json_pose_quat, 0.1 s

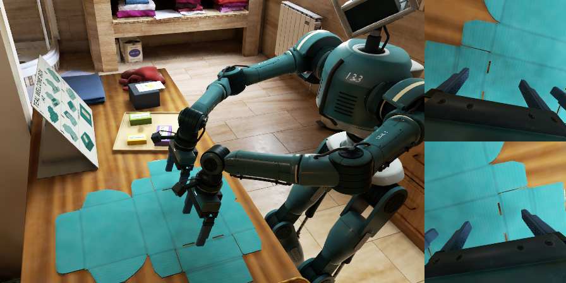R 619 -45 50, 27 0 -96, 0 -100 0, 110. L 620 157 52, 27 0 -96, 0 -100 0, 110. Base. Camera 831 822 778, -30 -78 -55, -94 34 3
{"right": {"position": [0.619, -0.045, 0.050], "rotation": [0.001, 0.991, -0.001, 0.137], "gripper": 0.110}, "left": {"position": [0.620, 0.157, 0.052], "rotation": [0.001, 0.991, -0.001, 0.137], "gripper": 0.110}, "base": [0.000, 0.000, 0.000]}

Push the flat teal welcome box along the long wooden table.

{"right": {"position": [0.623, -0.044, 0.024], "rotation": [0.001, 0.990, -0.001, 0.138]}, "left": {"position": [0.623, 0.158, 0.028], "rotation": [0.000, 0.990, -0.001, 0.139]}}
